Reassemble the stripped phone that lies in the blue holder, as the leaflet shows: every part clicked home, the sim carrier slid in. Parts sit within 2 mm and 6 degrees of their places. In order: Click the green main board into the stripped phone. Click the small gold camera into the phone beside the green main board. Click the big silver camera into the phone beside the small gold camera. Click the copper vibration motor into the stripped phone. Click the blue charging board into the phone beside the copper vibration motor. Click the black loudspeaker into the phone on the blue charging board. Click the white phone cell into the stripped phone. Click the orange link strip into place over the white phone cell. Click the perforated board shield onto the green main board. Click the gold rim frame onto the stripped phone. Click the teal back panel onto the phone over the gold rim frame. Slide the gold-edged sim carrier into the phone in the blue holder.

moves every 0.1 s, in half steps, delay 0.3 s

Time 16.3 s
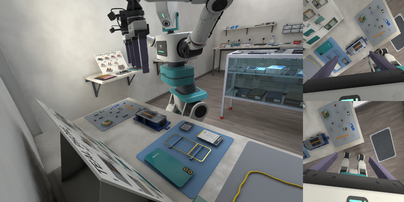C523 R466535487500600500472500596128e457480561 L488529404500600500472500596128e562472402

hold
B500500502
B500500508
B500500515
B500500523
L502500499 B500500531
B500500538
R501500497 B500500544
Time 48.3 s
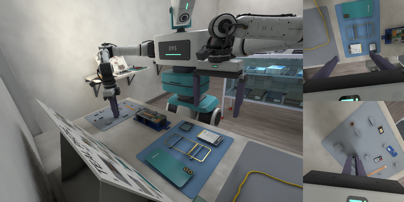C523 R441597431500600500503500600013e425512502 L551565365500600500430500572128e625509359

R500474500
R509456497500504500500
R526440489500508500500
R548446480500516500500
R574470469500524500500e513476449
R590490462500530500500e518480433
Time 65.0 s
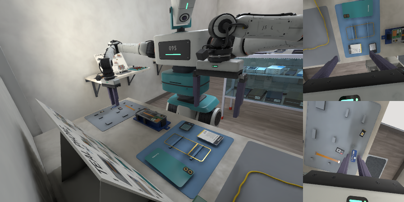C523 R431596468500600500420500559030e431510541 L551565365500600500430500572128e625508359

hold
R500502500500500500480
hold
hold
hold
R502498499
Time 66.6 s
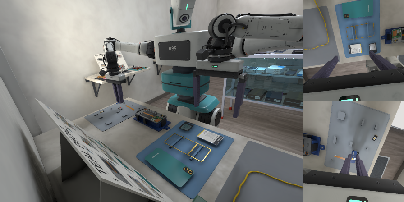C523 R448585452499600501423499564019e427502521 L551565365500600500430500572128e625508359

R575488427499506498500e515484400
R573488427499506498500e521488405
R566494432497506499500e528488413
R556500441497506499500
R536512463
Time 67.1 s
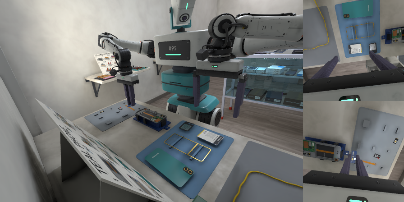C523 R468582431500600501428499569019e430496492 L551565365500600500430500572128e625508359

R516526484
R504520494
hold
hold
hold
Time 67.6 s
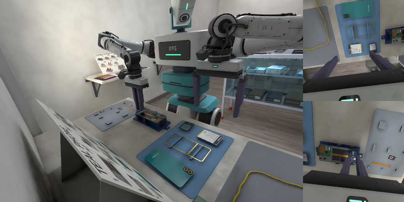C523 R477586422500600500430500571019e434497480 L551565365500600500430500572128e625509359

hold
hold
R499500503
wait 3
R500508500
R500516500500500500510
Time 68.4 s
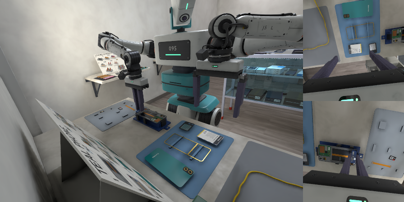C523 R477586422500600500429500571019e434497481 L551565365500600500430500572128e625509359

R500512500500502500508
hold
hold
R498498501
R496494506
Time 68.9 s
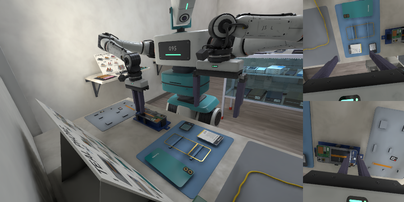C523 R477588422500600500430500571029e434498480 L551565365500600500430500572128e625509359

R492490509
R486494515
R483502518
R489512512
R497518503
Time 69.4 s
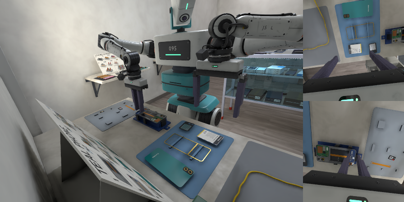C523 R475586424500600500430500571027e433498483 L551565365500600500430500572128e625509359

R500518500
R500520500
hold
hold
R500502500e504492494 L497518499500500500465
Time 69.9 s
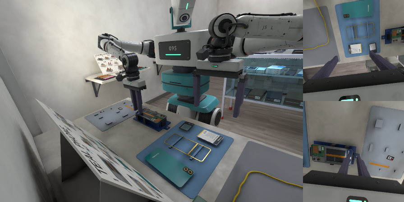C523 R474589426500600499430501571027e432499485 L551565366500600500430500572128e625508359

R497486503503500501516 L496538501
R484468516501502502500 L497560503500502500500
R466460532500504500500 L496576506500504500500
R449480549500508500500 L494584506500504500500
R435504559500510500500 L496582506500504500500
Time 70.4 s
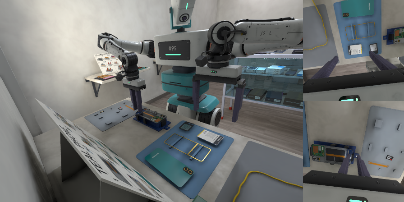C523 R472585427500600500430500572027e432497487 L550573366500600500431500572128e625510359

R430514563500512500500e483512590 L497562503
R431514565503512501500e489512588 L499538503498502501500
R431514565503510501500e495518586 L501518502
R432516563502510499500e499522587 L500506500
R442520555500510500500e504520570
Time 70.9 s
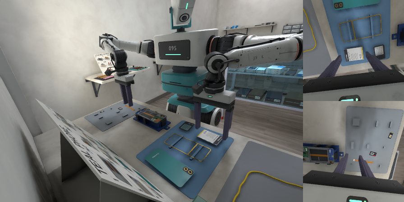C523 R455585443500600499438501578043e427499511 L549591367501600500433501574093e623514358

R457524542501508502500e504516551 L500500500
R474526523e501516523
R489528510
R496518501
R500506500
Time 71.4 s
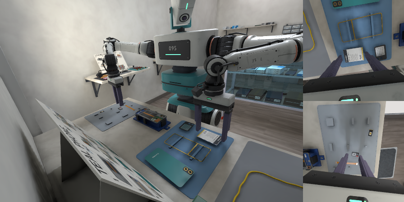C523 R442591456500600499444501583043e427505528 L549592367501600500433501574093e623515358

hold
hold
R500508500
R500516500
R500520500
R500518500500500500480
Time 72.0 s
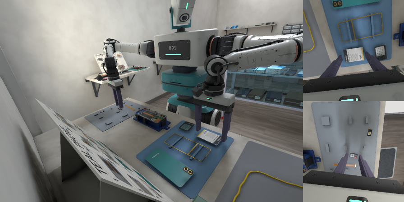C523 R441593456500600500443500582043e427506528 L549592367501600500433501574093e623515358

R500510500
R500504500
hold
R500498500
R500482500
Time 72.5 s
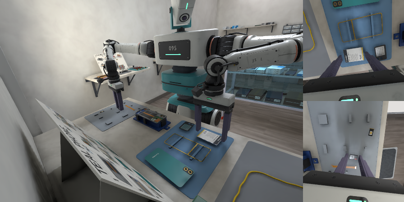C523 R441597456500600500443500582032e427507527 L549592367501600500433501574093e623515358

R501464497500498500500
R513456489500484500500
R527456479500466500500
R539468466500446500500e498476456
R549482458502434499500e497476440
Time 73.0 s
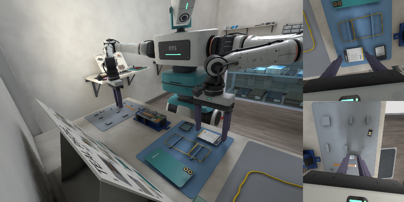C523 R442591455500600499439500579032e427505527 L549592367501600500433501574093e623515358

R554490455500430500500e499482433
R554492453500430500500
R553492455499430498500
R553490455499430498500
R553490455498430501500
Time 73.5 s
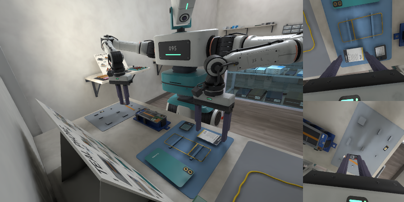C523 R455585444499600500405499530032e427500511 L549592367501600500433501574093e623515358

R554492455500430500500e512490435
R554492455499430498500e517490436
R550490454499430498500
R544496462500436500500
R536502469498446501500
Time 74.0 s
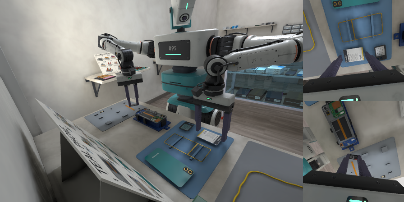C523 R470583432500600500407500463032e430498492 L549592367501600500433501574093e623515358

R523516480498468501500
R511524490
R505518496499498498500
hold
hold
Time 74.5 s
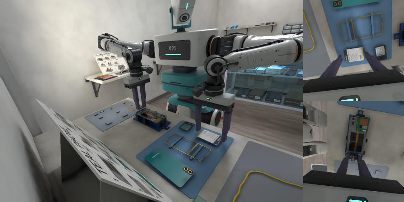C523 R479585424499600500429500430032e433500481 L549592367501600500433501574093e623515358

hold
R500508500
R500514500500500500510
R500512500500500500508
hold
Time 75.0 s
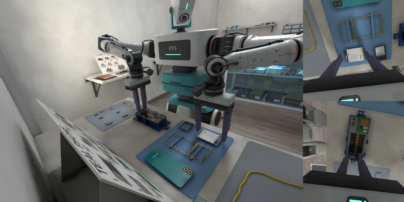C523 R479586424500600500429500430032e433501481 L549592367501600500433501574093e623515358

hold
R500498500
R500494500
R500492500
R500494500
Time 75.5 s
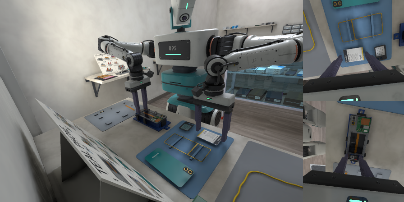C523 R479588424500600500429500430040e433502481 L549592367501600500433501574093e623515358

hold
hold
R500500500500500500460
hold
hold
hold
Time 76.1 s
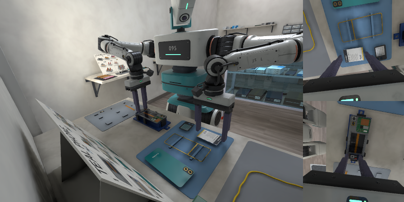C523 R479587424500600500429500430040e433501481 L549592367501600500433501574093e623515358

hold
hold
hold
R500506500
R500512500
R500514500e503500495
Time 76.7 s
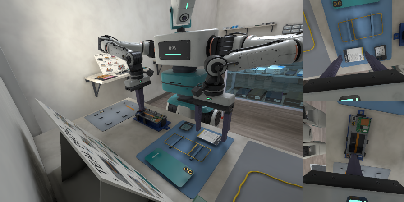C523 R479587424500600500429500430000e433501481 L549592367501600500433501574093e623515358

R498516501
hold
R498516501
hold
hold
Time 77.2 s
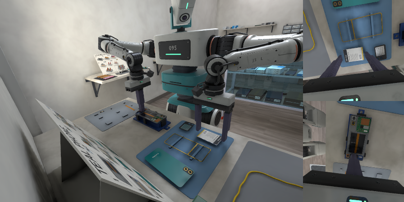C523 R479588424500600500429500430000e433501481 L549592367500600500433501574093e623515358

R498496501 L498512501
R496478506500500500519 L498522501501500502480
R479466526500502500500 L500514500
R461468555500504500500 L501504502500500500500
R446484573500506500500
R439500582500506500500e478504604 L500500500
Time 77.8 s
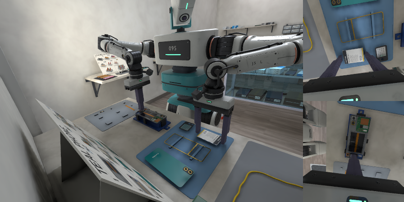C523 R477584427500600500429500430000e432500485 L549595367500600500433500574093e623516358

R439506583500506500500e486504610
R439504583503506501500e491514613
R440504581503504501500e500522608
R445506575503504501500e507522599
R458504558502504499500
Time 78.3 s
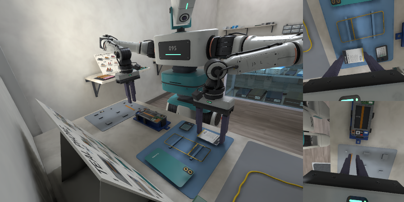C523 R461582449500600499425500434019e426501515 L549595367500600500433500574082e623516358

R472502537 L500496500
R487502517 L498482501
L492466503
L475456519e473478488
R500500500501502502500 L449456538e439466476
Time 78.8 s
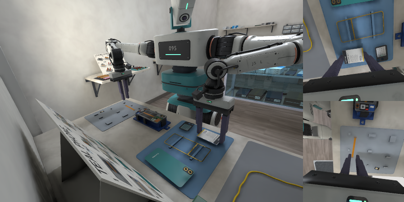C523 R451583462501600499423500436019e429506534 L549593367500600500433500574082e623515358

L431470552500498500500
R500500500500500500500 L421486560
R500500500 L418494563502498499500
L416494564
L416494564e386478500
